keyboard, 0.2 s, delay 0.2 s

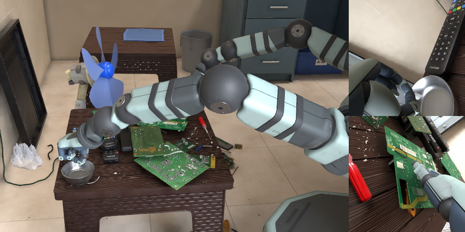R 66 633 1197, 4 100 -3, -87 2 -50, 25, tips 47 87 62, 22 120 81, 4 129 86, -15 121 82. L -244 593 829, -13 99 7, 91 15 -39, 0, tips 15 -34 90, 16 -43 91, 5 -37 56, -8 -35 49. Camera 644, 1 48 88, 100 -3 0

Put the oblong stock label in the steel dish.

R> x15 L> f7
